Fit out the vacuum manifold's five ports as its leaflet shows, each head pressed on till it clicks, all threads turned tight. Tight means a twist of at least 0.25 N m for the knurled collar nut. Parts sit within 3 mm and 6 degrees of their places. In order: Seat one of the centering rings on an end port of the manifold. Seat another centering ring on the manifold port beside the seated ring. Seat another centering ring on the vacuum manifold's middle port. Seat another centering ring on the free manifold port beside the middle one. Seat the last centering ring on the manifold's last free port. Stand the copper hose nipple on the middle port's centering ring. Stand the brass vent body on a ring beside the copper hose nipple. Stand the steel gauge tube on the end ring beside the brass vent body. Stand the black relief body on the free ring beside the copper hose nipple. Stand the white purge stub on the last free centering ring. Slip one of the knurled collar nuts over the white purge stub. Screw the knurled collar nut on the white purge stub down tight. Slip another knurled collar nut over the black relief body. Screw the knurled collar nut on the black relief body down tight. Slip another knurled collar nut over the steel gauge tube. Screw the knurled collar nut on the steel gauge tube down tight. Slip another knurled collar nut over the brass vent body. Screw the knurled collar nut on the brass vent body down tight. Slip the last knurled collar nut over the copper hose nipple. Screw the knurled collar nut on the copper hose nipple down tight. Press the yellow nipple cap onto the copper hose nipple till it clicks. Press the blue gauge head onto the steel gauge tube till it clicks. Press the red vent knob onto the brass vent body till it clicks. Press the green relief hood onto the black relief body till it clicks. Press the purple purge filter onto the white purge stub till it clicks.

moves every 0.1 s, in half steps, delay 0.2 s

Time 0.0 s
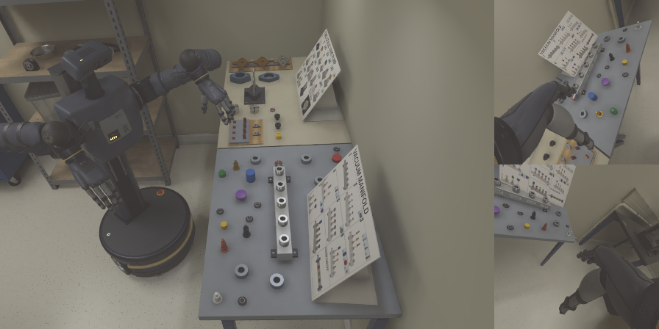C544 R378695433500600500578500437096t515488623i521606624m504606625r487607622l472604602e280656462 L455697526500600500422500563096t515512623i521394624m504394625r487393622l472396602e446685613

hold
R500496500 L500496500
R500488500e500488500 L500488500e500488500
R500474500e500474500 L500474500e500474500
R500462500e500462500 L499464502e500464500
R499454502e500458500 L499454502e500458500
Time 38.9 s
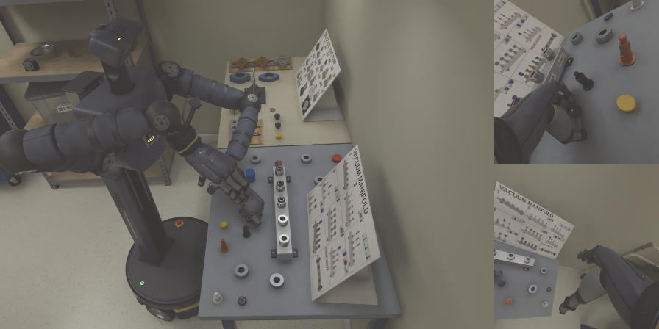C544 R474654396500600500594500465096t515488623i521606624m504606625r487607622l472604602e372615392 L483764453500600500435500576017t517476606i517430607m506457574r490460566l479461559e487703550

Lt500499500i500504501
Lt500498500i500504500
Lt500501500i500501500
Lt500500499m500500497r500499498l500500498
Lt500498499i500502499r500500497
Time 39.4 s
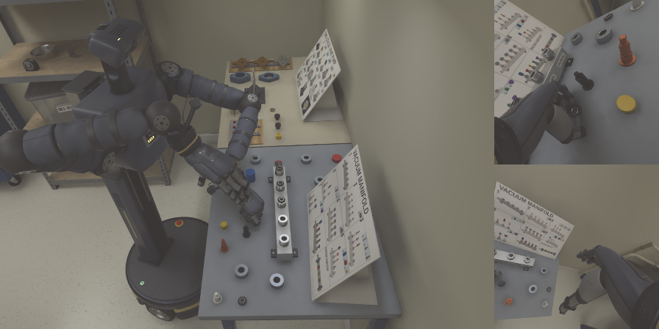C544 R474654396500600500594500465096t515488623i521606624m504606625r487607622l472604602e372615392 L483764453500600500435500576013t517473606i517435607m506457574r490460566l479461559e487703550

Li500502500m500500497r500500497l500500497
Lm500500497r500500497
L499502502l500499498
Lr500499498
L499500502m500500499
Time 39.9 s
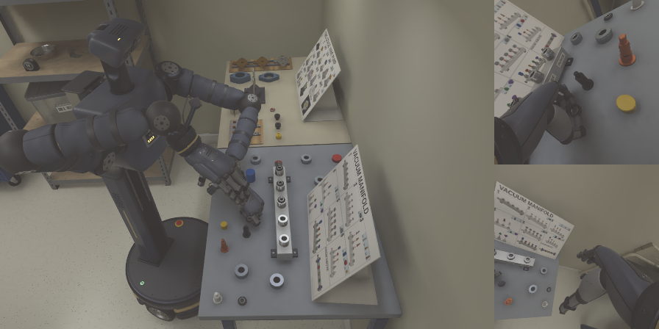C544 R474654396500600500594500465096t515488623i521606624m504606625r487607622l472604602e372615392 L483764453500600500435500576012t517473606i518434607m506457570r490460563l478461556e487703550

L500492503e504488498
L502480501
L508460496
L516442492
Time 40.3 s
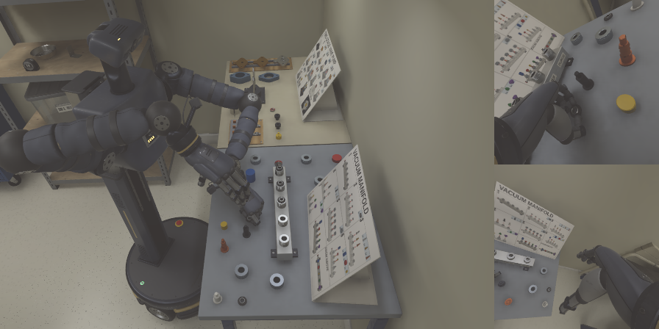C544 R474654396500600500594500465096t515488623i521606624m504606625r487607622l472604602e372615392 L483762453500600500435500576012t517472606i517434608m506457569r490459561l478460555e487702550

L531428486
L548422476e514448485
L564426468
L575438464
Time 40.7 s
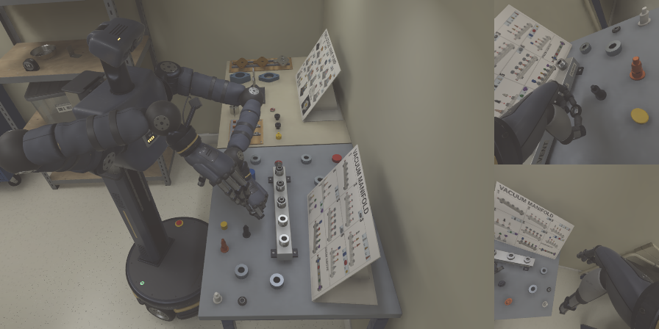C544 R474654396500600500594500465096t515488623i521606624m504606625r487607622l472604602e372615392 L488749451500600500435500576012t517472606i517434608m506457568r490459561l478460555e489696549

L579452462
L575470464
L562488471
L543506480e495498476
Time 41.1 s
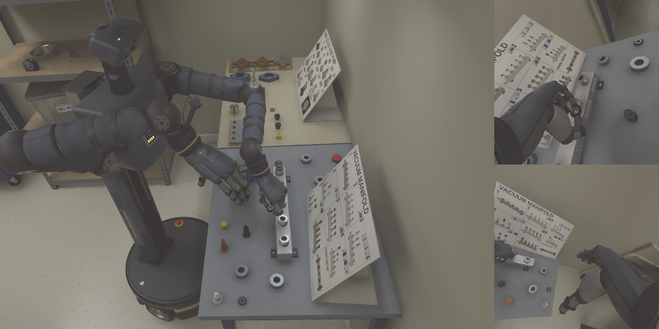C544 R474654396500600500594500465096t515488623i521606624m504606625r487607622l472604602e372615392 L505737443499600500435499576012t517472606i517434608m506457568r490459561l478460555e491687543

L524512488e497498488
L510508497
hold
L499500502
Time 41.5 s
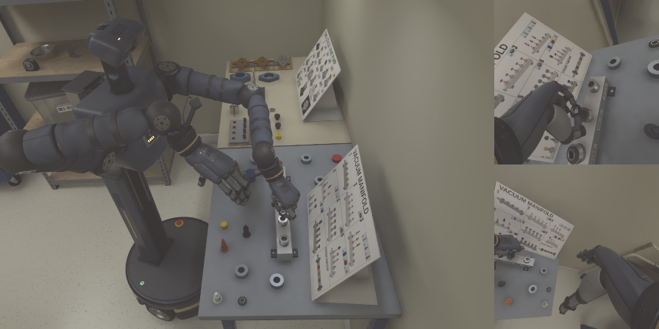C544 R474654395500600500594500465096t515488623i521606624m504606625r487607622l472604602e372615392 L513738439499600500435499576012t517472606i517434608m506457568r490459561l478460555e490685538

hold
L499506502
L496516502i501503499
L496524502
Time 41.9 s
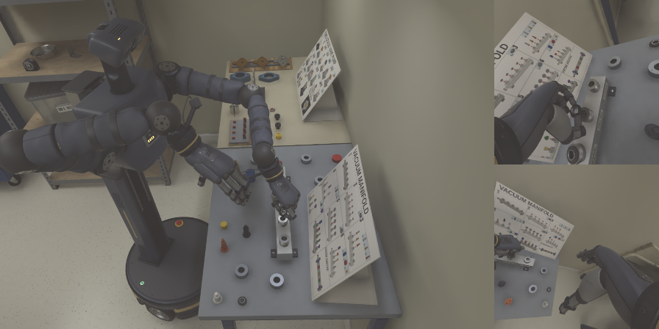C544 R474654396500600500594500465096t515488623i521606624m504606625r487607622l472604602e372615392 L513738439500600500435500576012t517472606i517434608m506457568r490459561l478460555e490686538

L499526502
L500522500
L500516500
L500510500
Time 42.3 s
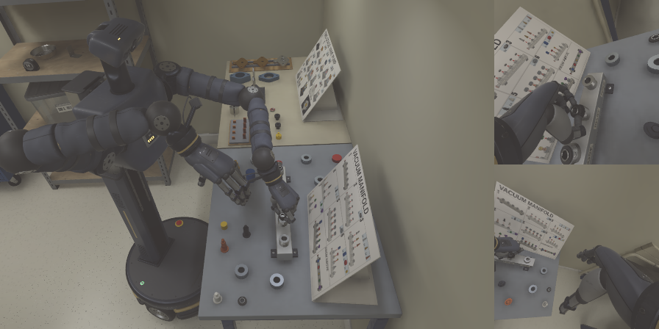C544 R474654396500600500594500465096t515488623i521606624m504606625r487607622l472604602e372615392 L512743439500600500435500576012t517472606i518434608m506457568r490459561l478460555e489688538

hold
hold
Lt501500500
Lt501500500i500501500
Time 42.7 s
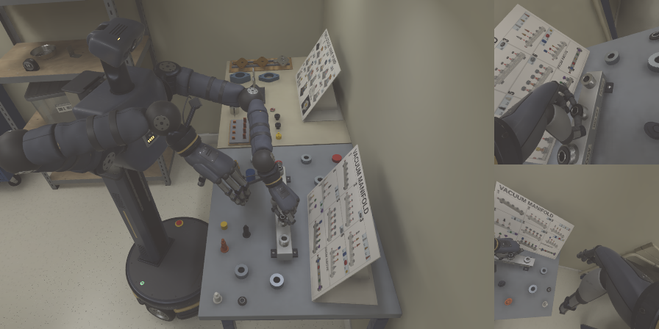C544 R474654396500600500594500465096t515488623i521606624m504606625r487607622l472604602e372615392 L512745439500600500435500576012t517472606i518435607m506457568r490459561l478460555e489689538

Lt500501500i500499500
Lt499502500i500498500
Lt499504501i500496500
Lt499505500i499495500
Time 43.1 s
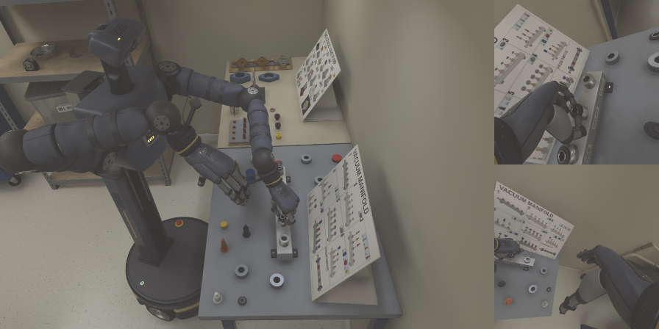C544 R474654396500600500594500465096t515488623i521606624m504606625r487607622l472604602e372615392 L512745439500600500435500576013t517473606i518434607m506457568r490459561l478460555e489689538

hold
Lt500501499i500497500
Li500499501m500500502r500500502l500500502
Lm500500504l501501503
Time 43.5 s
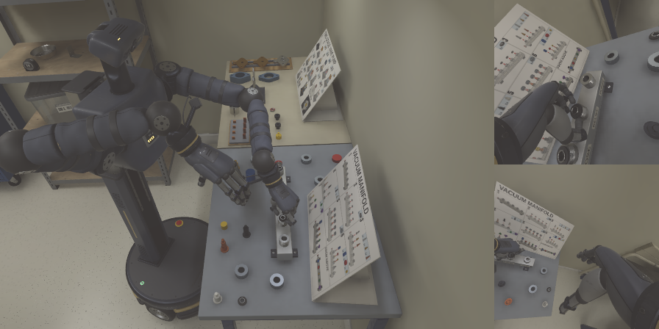C544 R474654396500600500594500465096t515488623i521606624m504606625r487607622l472604602e372615392 L512745439500600500435500576020t516478606i517429607m506457568r490459561l478460555e489689538

Li499500500m500500504r500500502
Lm500500503r500500502l501501503
Lm500500502r500500502l500500502
L499496502r500500502
L499476504
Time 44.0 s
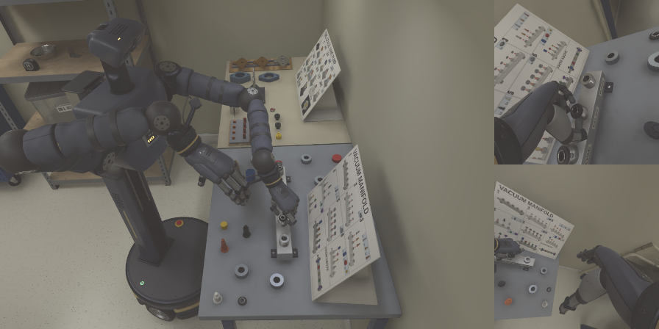C544 R474654396500600500594500465096t515488623i521606624m504606625r487607622l472604602e372615392 L512745439500600500435500576020t517478606i517428607m506457573r490459564l479461559e489689538

L498454513
L493440540
L490436567e517464570
L487444588e514470588
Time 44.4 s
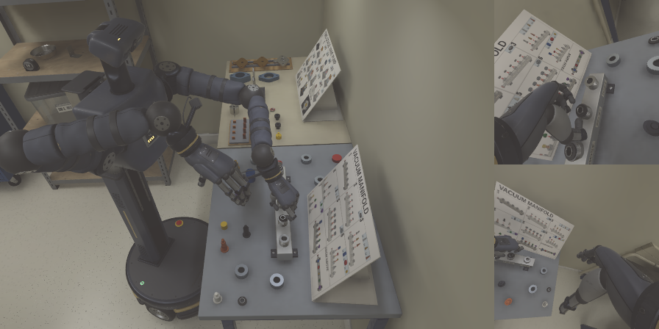C544 R474654395500600500594500465096t515488623i521606624m504606625r487607622l472604602e372615392 L512738441500600500435500576020t517478606i517428607m506457574r490459565l479461560e490687540

L485456596e508476593
L483464600e501478598
L482470601
L480478603502502501500
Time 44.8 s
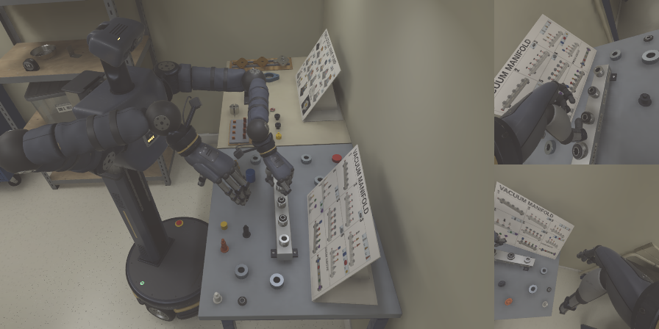C544 R474654396500600500594500465096t515488623i521606624m504606625r487607622l472604602e372615392 L509727460500600500435501576020t517478606i517428607m506457574r490459565l479461560e493681558

L482480604
L482486607
L482490607
L482496604e454486601
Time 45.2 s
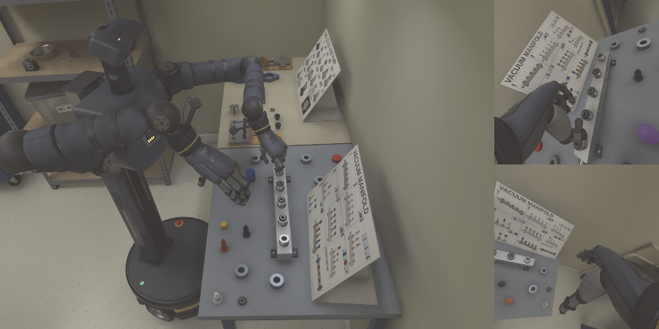C544 R474654396500600500594500465096t515488623i521606624m504606625r487607622l472604602e372615392 L505722483501600500435501576020t517478606i517428607m506457574r490459565l479461560e490678580

L481504598502502501500
L487514578
L492522551
L498516523
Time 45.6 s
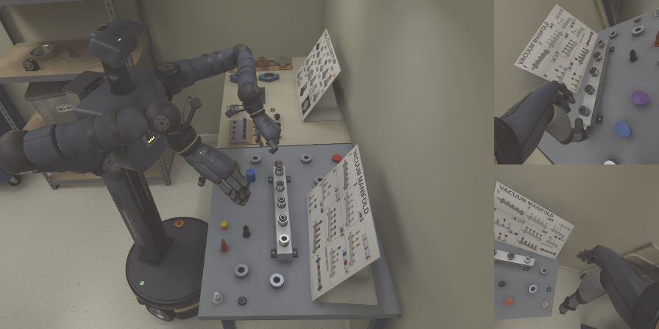C544 R474654396500600500594500465096t515488623i521606624m504606625r487607622l472604602e372616392 L501721505501600500436500577020t517478606i517428607m506457574r490459565l479461560e480676602

L499506504
hold
L500500500
hold
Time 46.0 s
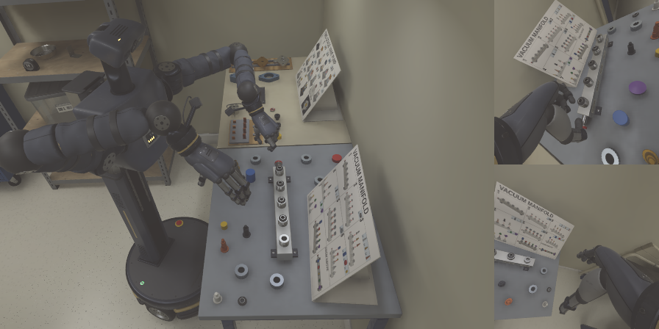C544 R474654396500600500594500465096t515488623i521606624m504606625r487607622l472604602e372615392 L500724509500600500436500577020t517478606i517428607m506457574r490459565l479461560e475677608

Ri499500500m500493500r500499500
Ri497500500m500467494r500480501l501492504
Ri495500500m501445473r501448487l503463506
Ri495500500m502450457r502438457l507439486
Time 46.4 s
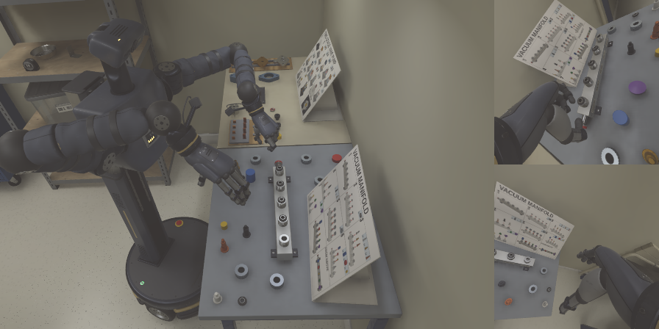C544 R474654396500600500594500465096t515488623i521606624m504601625r487605622l472604602e372615392 L500724509500600500436500577020t517478606i517428607m506457574r490459565l479461560e475677608

Rm502473461r502459447l506447460
Rl504474456
Rm500497492r501499488l500497475
Rm500500495r501500498l500500492
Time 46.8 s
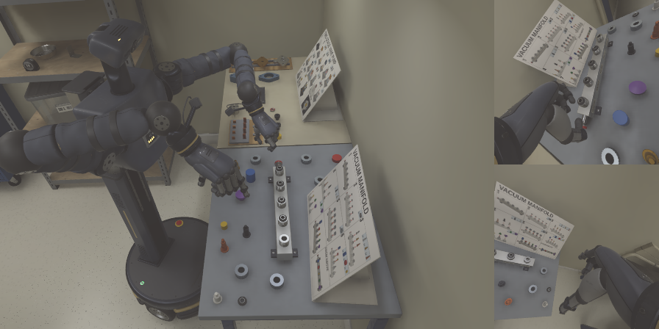C544 R474654396500600500594500465072t515488623i515605624m506544581r489540575l479539578e372615392 L500724509500600500436500577020t517478606i517428607m506457574r490459565l479461560e475677608

Rr500500498l501500498
Rr500501496l501500496
R498500496r500500498l500501497
R494500485498500499500r500500499l500501497
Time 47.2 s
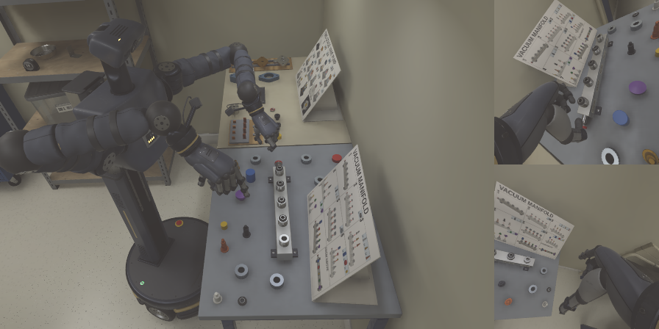C544 R474654396500600500594500465072t515488623i515605624m506544575r490540568l479538563e372615392 L500724509500600500436500577020t517478606i517428607m506457574r490459565l479461560e475677608

R484500468497502498500l500500499e480504493
R474502451497502498500e470508490
R465506434497502498500e461518486
R457512418495504496500e452528481
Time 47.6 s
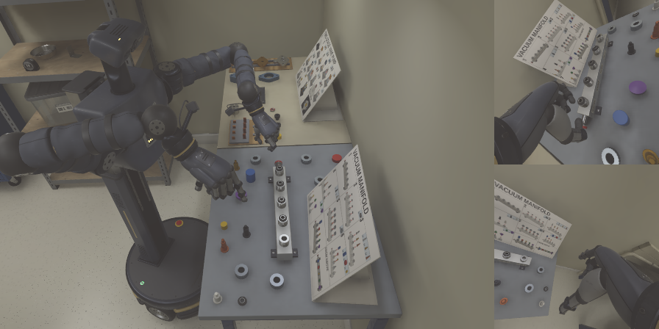C544 R472654391501600498593499464072t515488623i515605624m506544575r490540567l479539560e370616391 L500724509500600500436500577020t517478606i517428607m506457574r490459566l479461560e475677608

R448520409494504495500e446534479
R442532404495502496500e442544477
R438546403497498498500e441554476
R437560408497496498500e442564474
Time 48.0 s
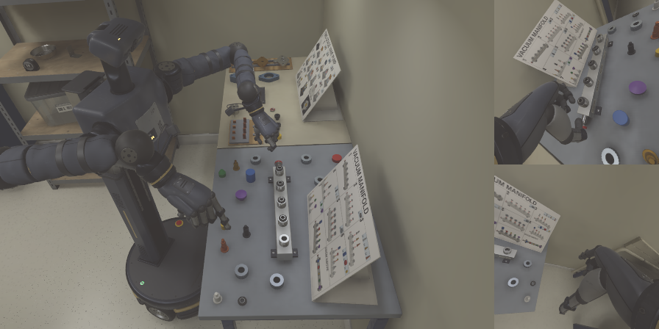C544 R462657372504600495592494462072t515488623i515605624m506544575r490540567l479539560e360622387 L500724509500600500436500577020t517478606i517428607m506457574r490459565l479461560e475677608

R441576418496494499500e448574473
R449594432497490500500e458584473
R462608447497484500500e466590475
R478616466499480502500
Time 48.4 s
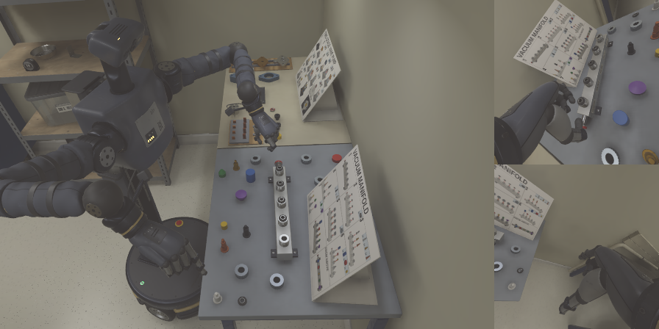C544 R449672353506600493594492466072t515488623i515605624m506544575r490540567l479539560e347636381 L500724509500600500436500577020t517478606i517428607m506457574r490459565l479461560e475677608

R496620485500478500500e494596478
R514620505503478500500e511598478
R532612524504478501500e523594480
R544596538506478502500e536590482
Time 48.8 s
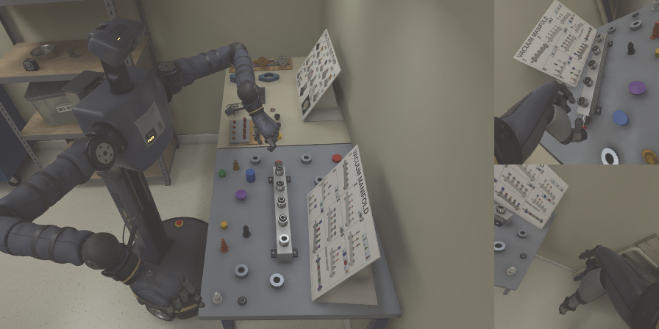C544 R445698347507600495598492481072t515488623i515605624m506544575r490540567l479539560e342657376 L500724509500600500436500577020t517478606i517428607m506457574r490459565l479461560e475677608

R552580547506480502500e548578486
R559564552506482502500e556560489
R562548554505482504500e559546492
R559536554502482504500e562538494
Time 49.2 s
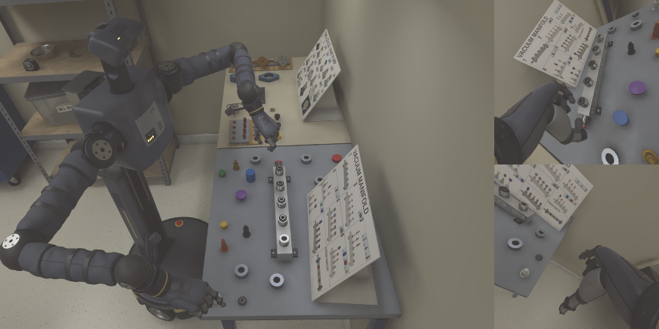C544 R456718355507600501600494497072t515488623i515605624m506544575r490540567l479539560e350677372 L500724509500600500436500577020t517478606i517428607m506457574r490459565l479461560e475677608

R556524555499484504500e558526496
R550518550499486504500e557518498
R545510544498488503500e551508498
R537506538498488503500e543504500
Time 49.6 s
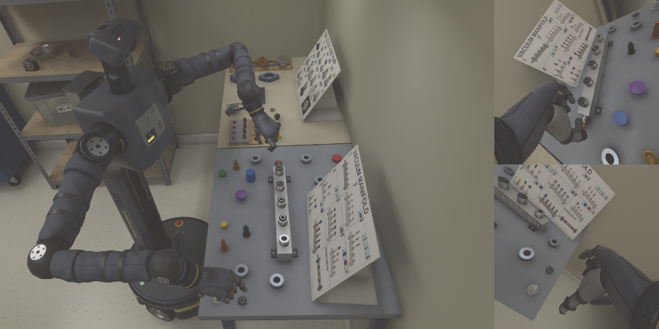C544 R468726367503600502599497510072t515488623i515605624m506544575r490540567l479539560e363685371 L500724509500600500436500577020t517478606i517428607m506457574r490459566l479461560e475677608

R530502530496490502500e534504501
R522502521497492500500e524502501
R513500512
R505500506
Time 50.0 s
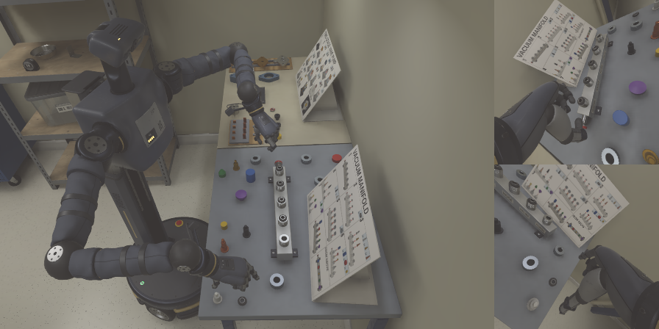C544 R476727375500600500598500518072t515488623i515605624m506544575r490540567l479539560e373687371 L500724509500600500436500577020t517478606i517428607m506457574r490459565l479461560e475677608

R499500502500500500500
hold
hold
hold
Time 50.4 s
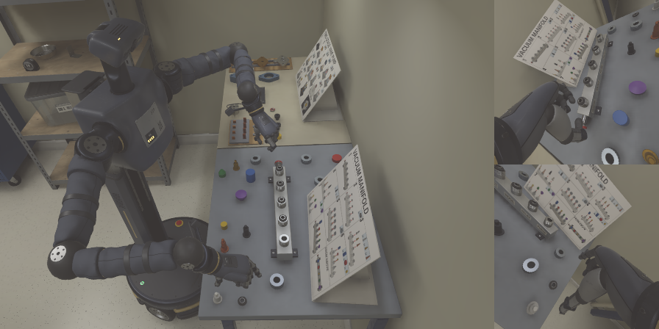C544 R477727376500600500598500519072t515488623i515605624m506544575r490540567l479539560e375687371 L500724509500600500436500577020t517478606i517428607m506457574r490459566l479461560e475677608

hold
R500520500t500502500i500496501
R501542498t500510501i500484501
R503568500t500513501i500483497
R503584500t500513499i500487493
R500590500t500512493i501487483
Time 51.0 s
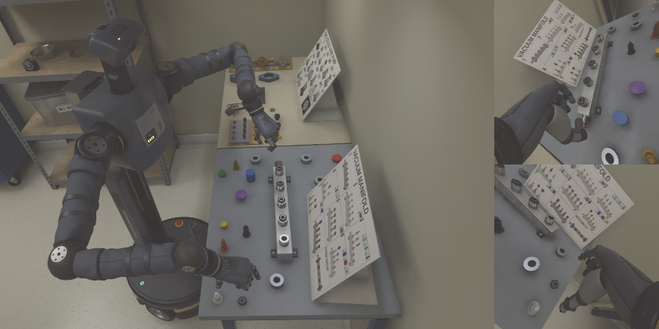C544 R477731376500600500598500519065t515492624i515599625m506544575r490540567l479539560e375688371 L500724509500600500436500577020t517478606i517428607m506457574r490459566l479461560e475677608

R500586500t500513484i501489486
R500570500t500511484i501490491
R500550500t501511489i500498498
R498526499t500504496i500497500
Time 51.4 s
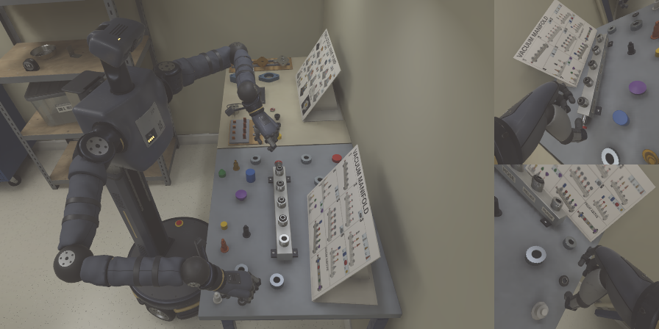C544 R478750376500600500598500519036t516510617i516577609m506544575r490540566l479539560e375694372 L500724509500600500436500577020t517478606i517428607m506457574r490459565l479461560e475677608

Rt500504499i500498500
Rt500501500r500500499
Rt501507499i501494498m500500497r500500498l500501498
R500500500t501500500i500498500m500500499r500500499l500500499
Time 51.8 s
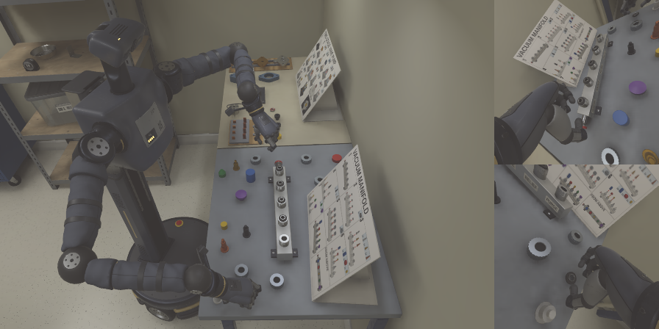C544 R477757375500600500598500519024t516519606i517573608m506544575r490540566l479539560e376697373 L500724509500600500436500577020t517478606i517428607m506457574r490459566l479461560e475677608

R500510500t501505499i501494498m500500498r500501498l500500499
R500522503t500499500i499503501m500500502r500500501l500500501
R500526503
R500524500i499504501
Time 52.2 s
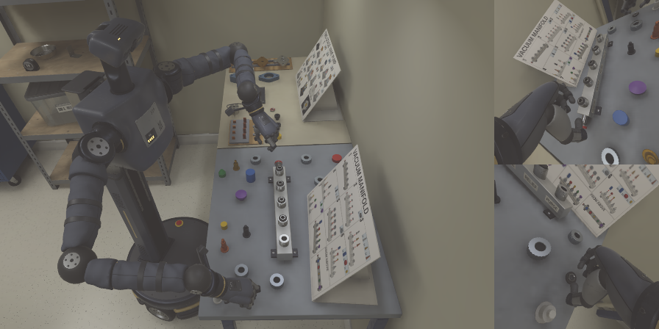C544 R477758375500600500598500519019t517522606i517569607m506544573r490540565l479539559e376697373 L500724509500600500436500577020t517478606i517428607m506457574r490459566l479461560e475677608

R498518499499500502500e504500501
R500512500
R500506500
hold
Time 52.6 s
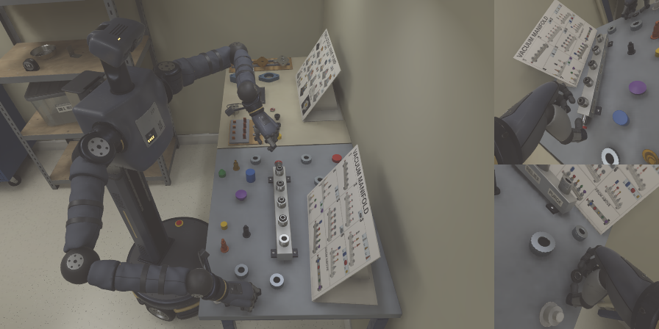C544 R477763376500600500598500519021t517522606i517572607m506544575r490540566l478539559e377699374 L500724509500600500436500577020t517478606i517428607m506457574r490459566l479461560e475677608

Ri500501501
hold
Rt500504500i500497501
Ri500496501
Ri500496501
Rt501503500i501495500
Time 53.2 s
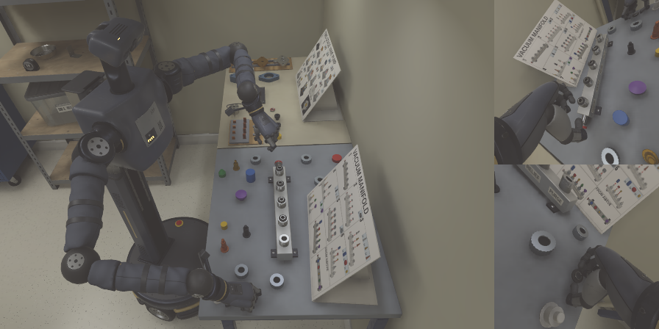C544 R477764376500600500598500519020t517523606i517571607m506544575r490540566l478539559e377699374 L500724509500600500436500577020t517478606i517428607m506457574r490459565l479461560e475677608

Ri501495500
Ri500498500
Rt500499500m500500499r500500499
Rm500500497r500500498l501500498
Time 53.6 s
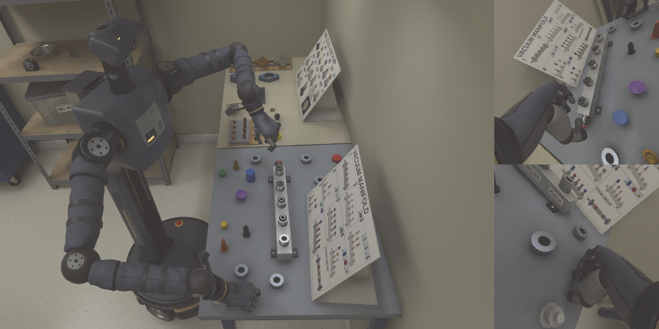C544 R477764376500600500598500519013t517527606i518566607m506544575r490540566l478539559e377699374 L500724509500600500436500577020t517478606i517428607m506457574r490459565l479461560e475677608

Rt499502500i500498500r500500497
Rm500500497r500500497l500500497
Rt500502499m500500497
R500500500t500502499i500498500m500500497r500501498l500501498
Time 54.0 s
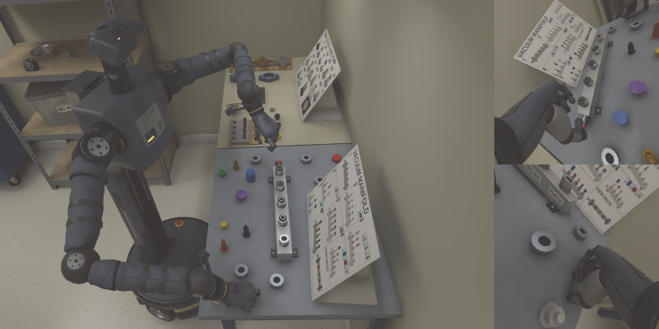C544 R477764376500600500598500519014t517526606i517566607m506544572r490540564l479539558e377699374 L500724509500600500436500577020t517478606i517428607m506457574r490459565l479461560e475677608

hold
Ri500497500
R500496500
R500486500
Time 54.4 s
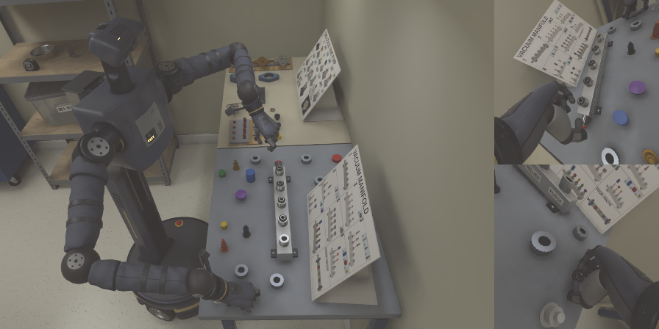C544 R477763376500600500598501519012t517528606i517565607m506544569r490541561l479540555e377699374 L500724509500600500436500577020t517478606i517428607m506457574r490459566l479461560e475677608

R502472501
R510454510
R520442523
R533436542
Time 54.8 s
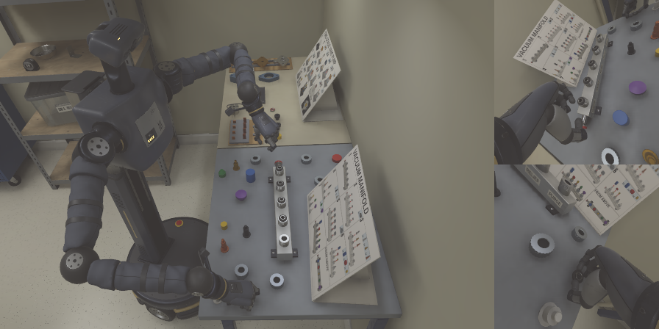C544 R478761376500600500598501519012t517528606i517565608m506544569r490541561l479540555e377698374 L500724509500600500436500577020t517478606i517428607m506457574r490459566l479461560e475677608

R544436555
R552442564
R557450570
R559458574e566498515
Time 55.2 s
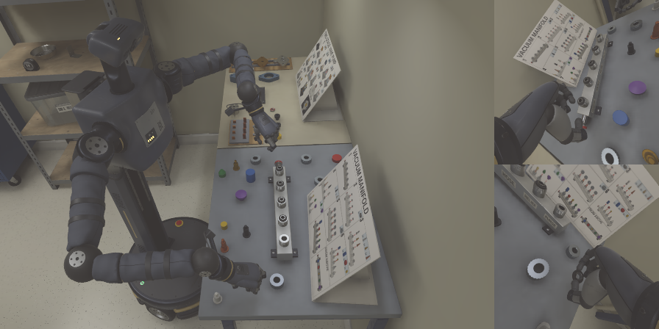C544 R484747384500600500598500519012t517528606i517565608m506544569r490541561l479540555e382696374 L500724509500600500436500577020t517478606i517428607m506457574r490459566l479461560e475677608

R561466576e568496519
R562472577
R562480577
R557490570
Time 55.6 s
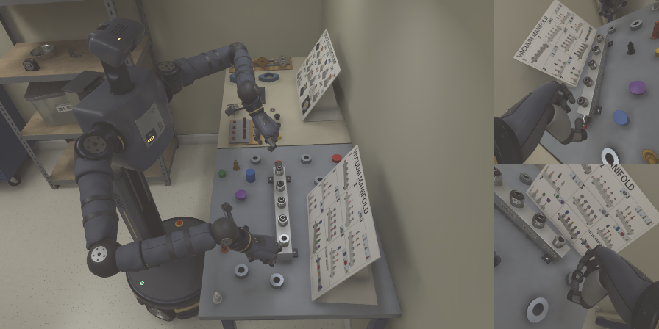C544 R497738400499600500598501519012t517528606i517565608m506544569r490541561l479540555e397695377 L500724509500600500436500577020t517478606i517428607m506457574r490459565l479461560e475677608

R547498560
R533510542
R521516526501500498500
R509512512
